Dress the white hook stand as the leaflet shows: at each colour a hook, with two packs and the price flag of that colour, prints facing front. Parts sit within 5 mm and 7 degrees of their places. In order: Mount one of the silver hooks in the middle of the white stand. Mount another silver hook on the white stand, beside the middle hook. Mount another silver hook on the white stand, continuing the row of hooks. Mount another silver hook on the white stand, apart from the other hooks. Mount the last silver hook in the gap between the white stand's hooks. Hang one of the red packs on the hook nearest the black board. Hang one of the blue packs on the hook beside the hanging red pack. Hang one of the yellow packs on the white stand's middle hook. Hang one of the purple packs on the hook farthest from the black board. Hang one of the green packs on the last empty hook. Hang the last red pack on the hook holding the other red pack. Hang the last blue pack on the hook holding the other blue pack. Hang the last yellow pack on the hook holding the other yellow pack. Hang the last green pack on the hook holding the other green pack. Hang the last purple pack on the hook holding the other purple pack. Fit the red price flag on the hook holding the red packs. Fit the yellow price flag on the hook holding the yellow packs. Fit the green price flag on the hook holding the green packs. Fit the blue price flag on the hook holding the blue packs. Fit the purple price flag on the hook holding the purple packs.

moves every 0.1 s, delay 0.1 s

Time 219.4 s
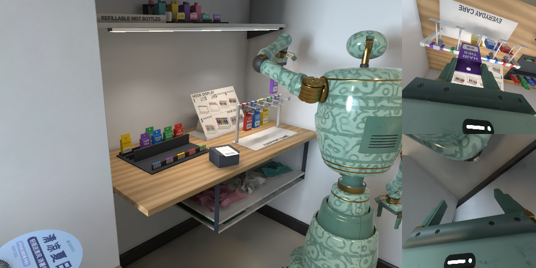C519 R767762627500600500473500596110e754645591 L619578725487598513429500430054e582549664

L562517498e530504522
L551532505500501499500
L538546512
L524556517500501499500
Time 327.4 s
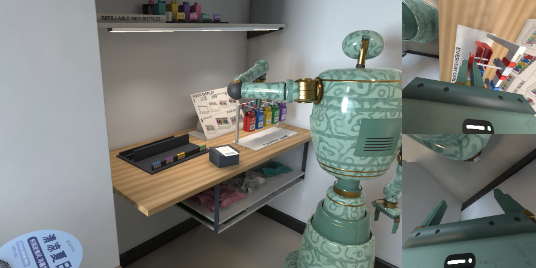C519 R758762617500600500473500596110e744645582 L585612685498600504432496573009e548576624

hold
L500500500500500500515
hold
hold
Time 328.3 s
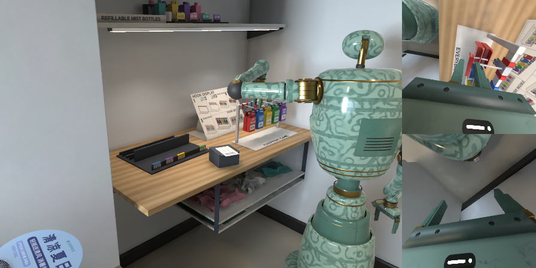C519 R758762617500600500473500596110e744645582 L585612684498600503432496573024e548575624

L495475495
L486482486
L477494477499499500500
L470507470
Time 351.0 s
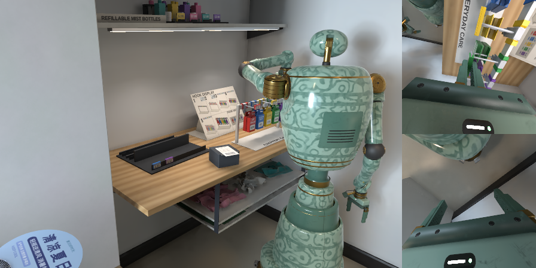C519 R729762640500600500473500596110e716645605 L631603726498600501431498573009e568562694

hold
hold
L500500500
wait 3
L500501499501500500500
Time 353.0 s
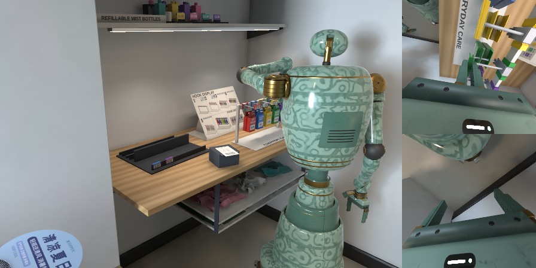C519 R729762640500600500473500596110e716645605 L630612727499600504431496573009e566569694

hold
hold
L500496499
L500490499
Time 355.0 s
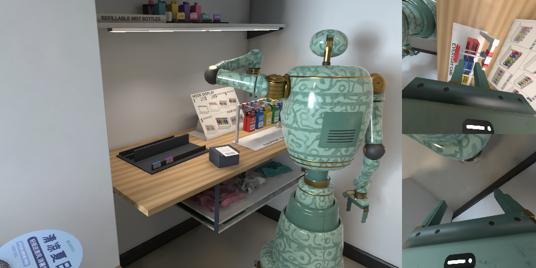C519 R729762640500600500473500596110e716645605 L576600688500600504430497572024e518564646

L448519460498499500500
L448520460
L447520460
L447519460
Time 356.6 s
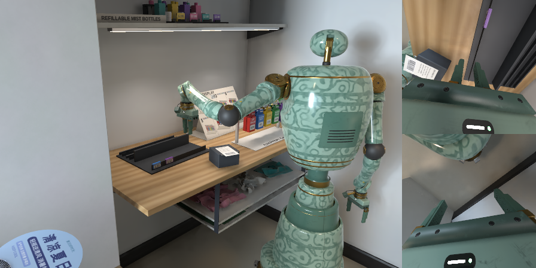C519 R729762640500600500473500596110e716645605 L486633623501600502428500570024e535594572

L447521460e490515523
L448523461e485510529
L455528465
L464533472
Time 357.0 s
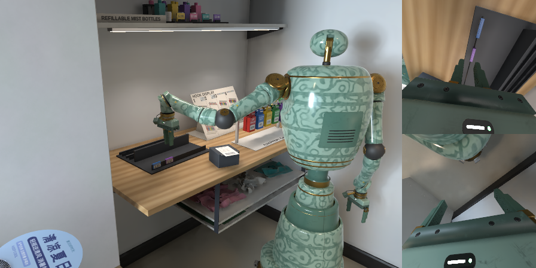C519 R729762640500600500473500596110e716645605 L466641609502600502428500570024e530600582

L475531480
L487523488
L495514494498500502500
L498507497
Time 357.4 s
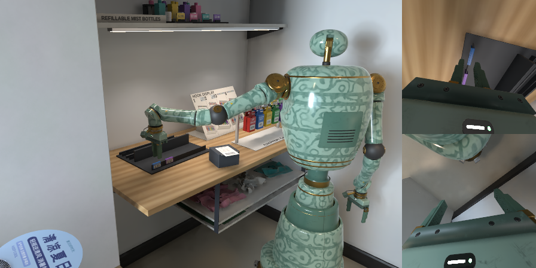C519 R729762640500600500473500596110e716645605 L453655599502600502428500570024e524598592

L499502499
hold
hold
hold
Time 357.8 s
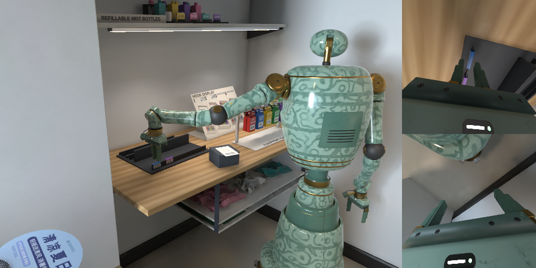C519 R729762640500600500473500596110e716645605 L452657598500600500428500570024e524599593

L499503500
L498506500499499501500
L497510501
L498514501
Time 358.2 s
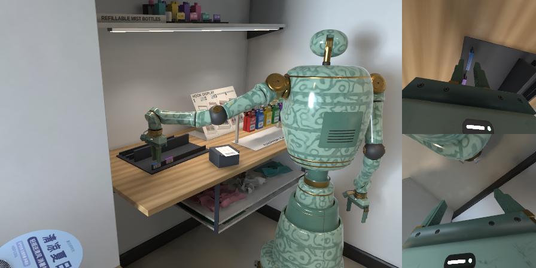C519 R729762640500600500473500596110e716645605 L451659598500600499428500569024e524599593

L499513500
L500510500
L500506499
L500503500
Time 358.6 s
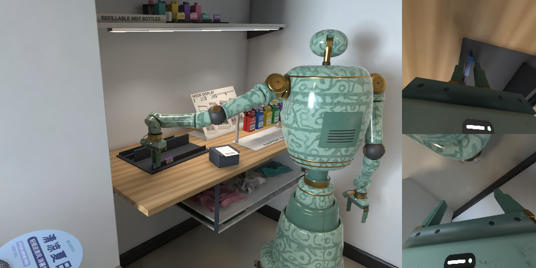C519 R729762640500600500473500596110e716645605 L451664599500600499428500569024e523599596

hold
hold
L500500500500500500476
hold
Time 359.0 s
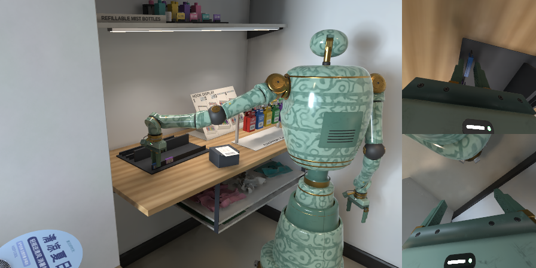C519 R729762640500600500473500596110e716645605 L451664599500600499428500569024e523600596

L500499500
hold
hold
hold
L500493500
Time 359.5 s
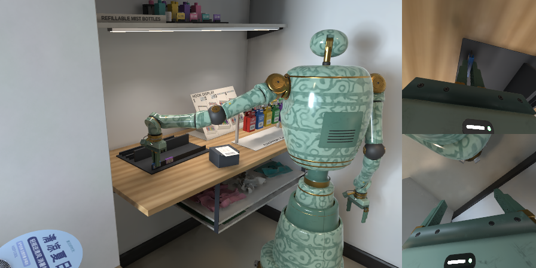C519 R729762640500600500473500596110e716645605 L451664599500600499428500569009e523600596

L500485500
L502471502
L506460505
L515453513
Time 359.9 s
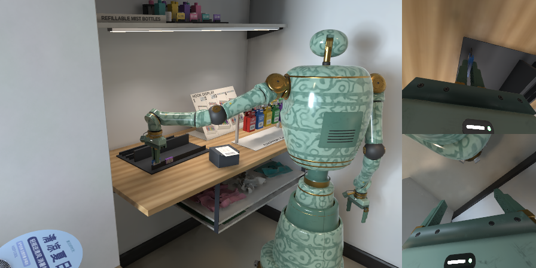C519 R729762640500600500473500596110e716645605 L451658599499600500427500569009e524599593

L526453522501500499500
L536461530501501499500
L543470536e513498477
L547477540e510493480
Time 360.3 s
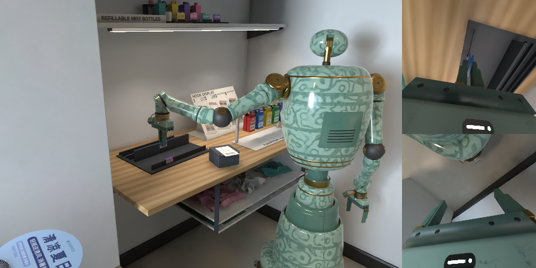C519 R729762640500600500473500596110e716645605 L459640606498600500428499569009e529599583

L549482542e507486482
L551484542e502481487
L551483542501501498500e499479491
L550483542e494479499
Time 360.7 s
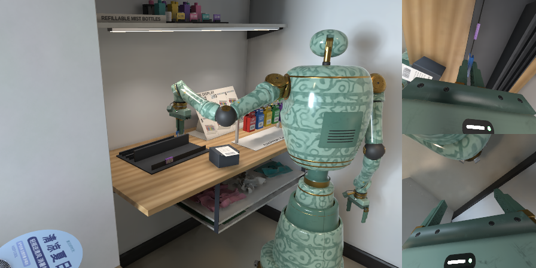C519 R729762640500600500473500596110e716645605 L482630624498600500428499570009e532594575

L550483543e491478503
L550483543e487479510
L550483542e484480516
L549483542501501499500e481480523
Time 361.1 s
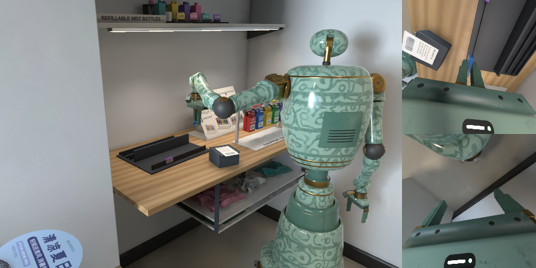C519 R729762640500600500473500596110e716645605 L503623642498600500429499570009e529585576

L549483543e481479531
L550483543e479478538
L551483542e479483546
L551483541e482486553
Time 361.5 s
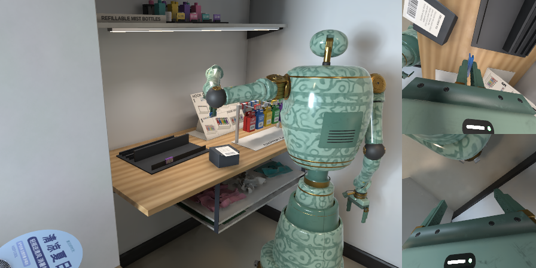C519 R729762640500600500473500596110e716645605 L524616660498600501429498571009e520576589

L552483539501501500500e486488558
L553483536
L555483533
L557483529
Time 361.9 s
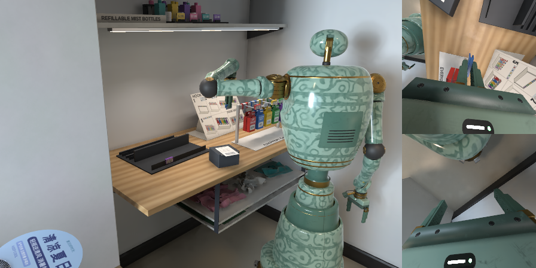C519 R729762640500600500473500596110e716645605 L546609676498600501430497571009e514570613

L559483527
L561482525
L562483524500501499500
L562486523
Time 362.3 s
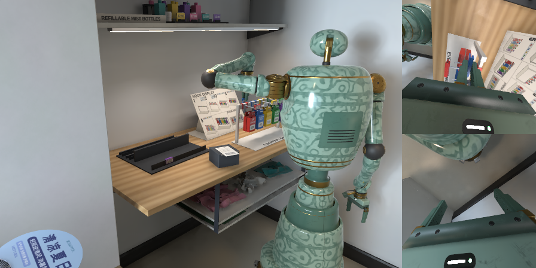C519 R729762640500600500473500596110e716645605 L570601687498600501430498571009e517564642

L559490521
L550501518501500499500
L539511514
L523515508
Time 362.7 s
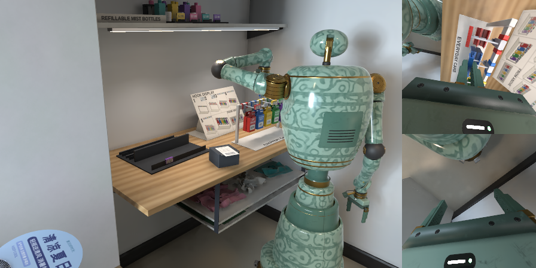C519 R729762640500600500473500596110e716645605 L594598696498600501431498572009e531557667

L510514503
L503510501
L501505500501501500500
hold
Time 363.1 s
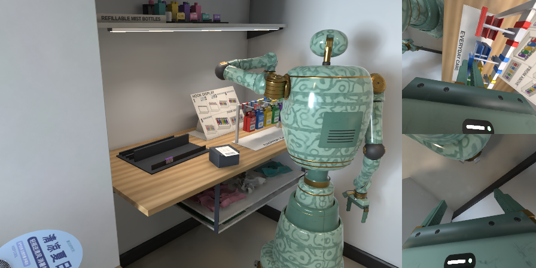C519 R729762640500600500473500596110e716645605 L601604698499600501431498572009e534560672

L501500500
hold
L500500500
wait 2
L499501500
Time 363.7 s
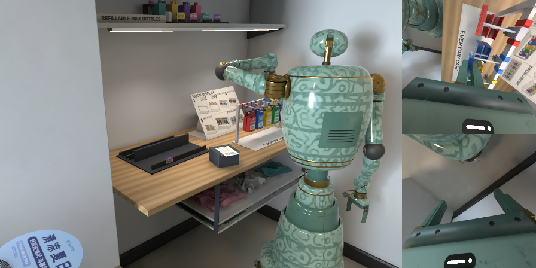C519 R729762640500600500473500596110e716645605 L601605698498600502431497573009e534561672

L499503500501500500500
L498507499502500500500
L498509499502501500500
L498511500501501499500
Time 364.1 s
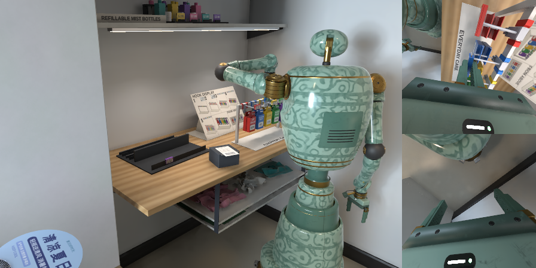C519 R729762640500600500473500596110e716645605 L600606698498600504431496573009e534562672

L499511501500500499500
L499510501
L499508500
hold
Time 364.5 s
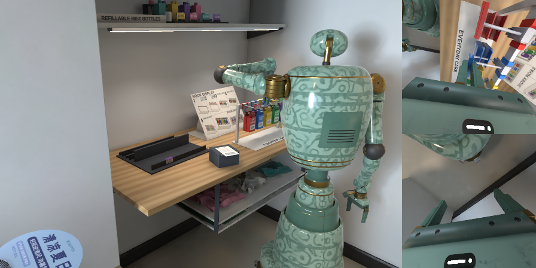C519 R729762640500600500473500596110e716645605 L600611698499600504432497573009e533566671

L500501500
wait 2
L500500500
hold
L500500500500500500515
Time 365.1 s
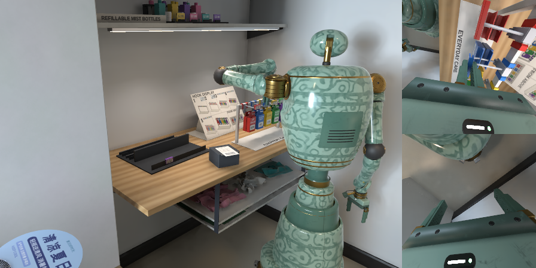C519 R729762640500600500473500596110e716645605 L600612698499600504432497573009e533566671

hold
hold
hold
L500499499
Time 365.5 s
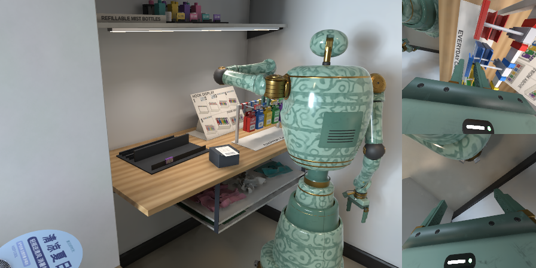C519 R729762640500600500473500596110e716645605 L600612698499600504432497573024e533567671

L500494499
L500486500
L498473499
L495464498
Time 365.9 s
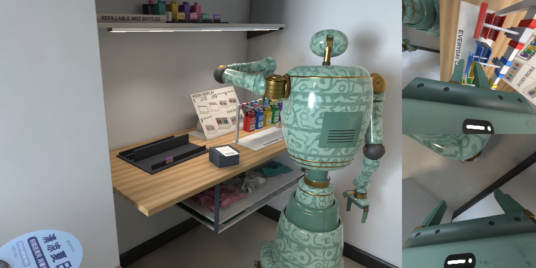C519 R729762640500600500473500596110e716645605 L599608698499600504432497573024e533565671

L485466494
L473474490499499500500
L459491485
L449506481
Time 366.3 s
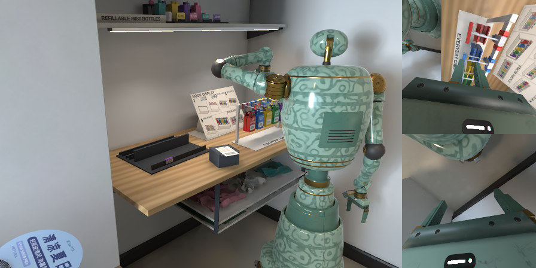C519 R729762640500600500473500596110e716645605 L591595695500600504431497572024e529556664

L444517479499500500500
L443522479
L444524478499499500500
L444525476
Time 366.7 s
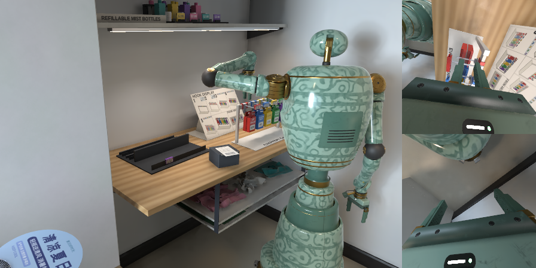C519 R729762640500600500473500596110e716645605 L570601688500600503431498572024e517564641

L446525474
L448525472
L449525470499499501500
L450525467
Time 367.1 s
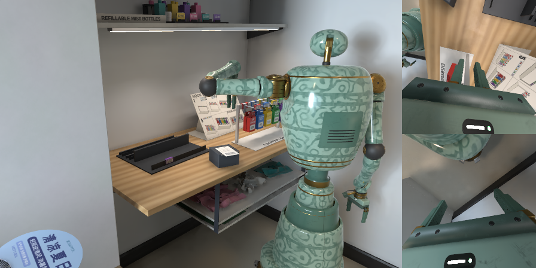C519 R729762640500600500473500596110e716645605 L545613676501600503430499572024e514570613

L452525464e514508447
L453525462e517510452
L454525461500499501500e519511457
L454525461499499501500e519512462
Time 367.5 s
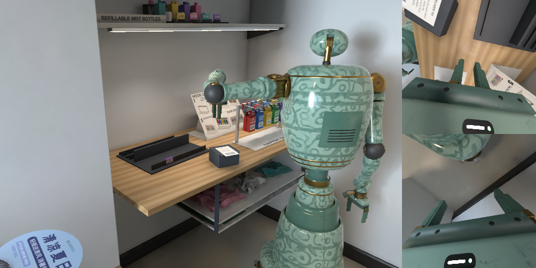C519 R729762640500600500473500596110e716644606 L524624661501600502430499571024e520573590

L454525461e518515470
L454525461e516516477
L454526460499499501500e515517480
L455525461e513517488
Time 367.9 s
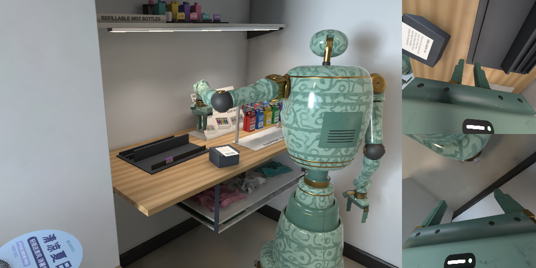C519 R729762640500600500473500596110e716645605 L504635645501600501429500571024e527579577

L455525461e510518492
L454525461e506516497
L454525461499499501500e503517502
L455524462e499516507
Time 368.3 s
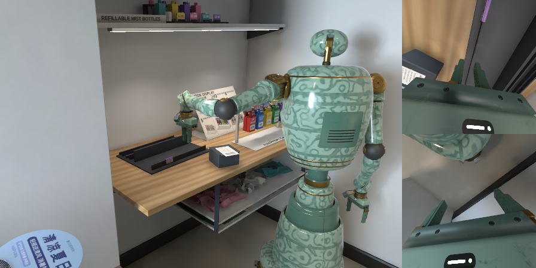C519 R729762640500600500473500596110e716645605 L485646629501600501429500570024e531586573

L458522466e497514510
L464519470e494510512
L474513478e495506510
L484507487e497505507
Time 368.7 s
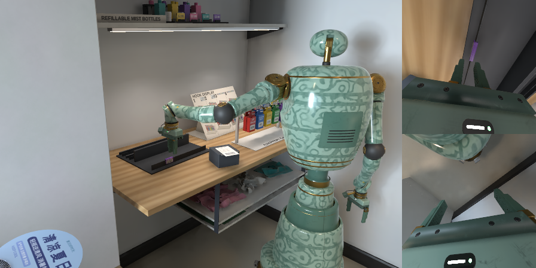C519 R729762640500600500473500596110e716645605 L468656615502600500428501569024e530592577

L492502494
L496500498
hold
L499500500
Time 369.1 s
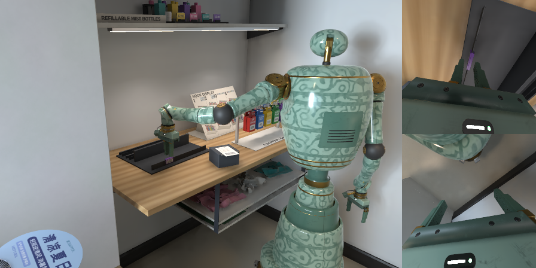C519 R729762640500600500473500596110e716645605 L465657612501600500428500569024e529594579

hold
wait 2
L500502501
L500505502500499501500
L500510502
